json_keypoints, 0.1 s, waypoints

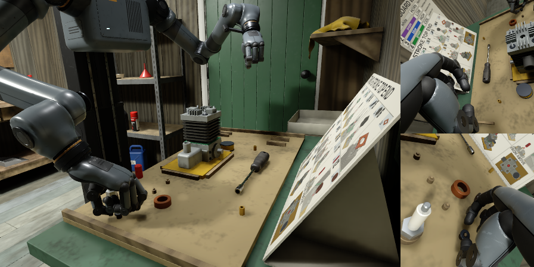R 468 -380 21, 0 0 -100, 84 55 0, 11, tips 17 27 108, 26 65 109, 6 44 75, -13 40 67. L 518 195 284, 0 0 -100, -55 84 0, 10, tips 18 -28 107, 26 -65 109, 6 -44 75, -13 -40 67. Base. Camera 848 -650 301, -53 81 -26, 84 54 -5
{"right": {"points": [468.3, -380.3, 141.1, 455.6, -388.3, 21.1, 481.3, -371.4, 21.2], "thumb": [16.9, 27.3, 107.7], "index": [25.6, 65.3, 109.1], "middle": [5.6, 43.9, 74.8], "ring": [-13.1, 40.1, 66.7]}, "left": {"points": [517.5, 195.6, 404.1, 509.3, 207.7, 284.1, 525.8, 182.7, 284.2], "thumb": [17.6, -27.8, 107.3], "index": [25.6, -65.1, 108.6], "middle": [5.6, -43.6, 75.3], "ring": [-13.1, -40.3, 66.8]}, "base": [0.0, 0.0, 0.000]}

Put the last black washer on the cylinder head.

{"right": {"points": [467.9, -380.5, 141.4, 458.4, -386.9, 21.4, 478.0, -373.9, 21.5], "thumb": [17.0, 32.3, 107.7], "index": [24.5, 59.1, 109.2], "middle": [5.6, 43.9, 74.9], "ring": [-13.3, 39.9, 65.4]}, "left": {"points": [518.0, 195.3, 403.3, 509.7, 207.7, 283.3, 526.4, 182.2, 283.4], "thumb": [17.6, -28.2, 107.3], "index": [25.5, -65.2, 108.6], "middle": [5.6, -43.7, 75.4], "ring": [-13.2, -39.7, 66.4]}}
